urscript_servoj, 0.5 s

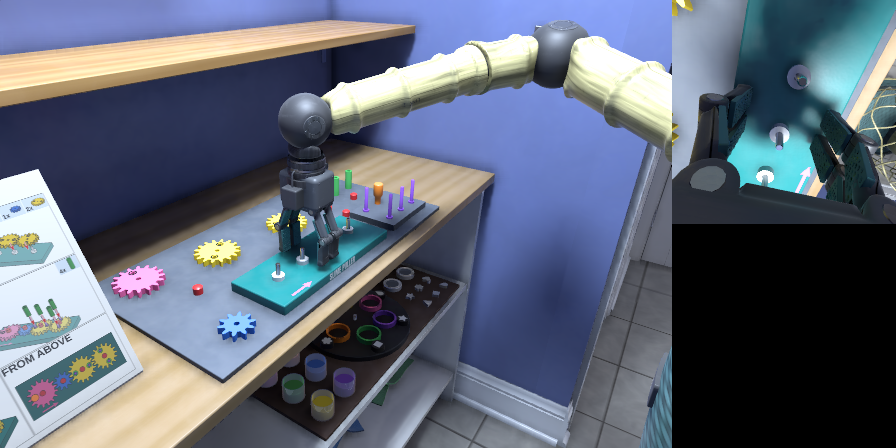R joints 105 36 73 102 101 80 -31, 745 -91 53, 0 0 -100, -100 -8 0, 74. Torso joints 561. Base. Camera 215 474 491, 57 -69 -45, -77 -64 0
servoj([1.8388, 0.6228, 1.2668, 1.7781, 1.7545, 1.3896, -0.5409])
rq_move(87)
set_torso([0.561])
set_base([0.000, 0.000, 0.0000])

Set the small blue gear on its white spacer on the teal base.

servoj([1.8652, 0.5323, 1.3105, 1.7613, 1.8007, 1.4230, -0.4678])
rq_move(86)
set_torso([0.560])
set_base([0.000, 0.000, 0.0002])
